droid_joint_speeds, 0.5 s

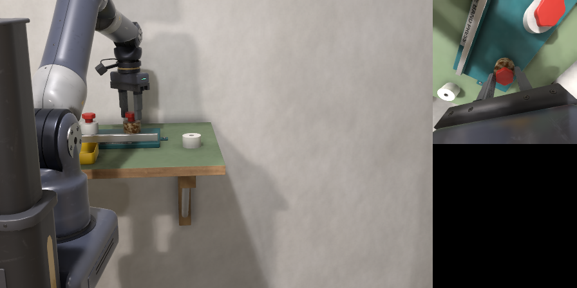R joints 4 48 59 0 74 30, 623 -39 68, 0 -1 -100, 56 83 0, 43. Torso joints 451. Camera -867 -366 406, 96 5 -27, 6 -100 0

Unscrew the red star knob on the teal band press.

[0.00, 0.00, 0.00, 0.00, 0.00, 2.21, 0.61, 0.000]
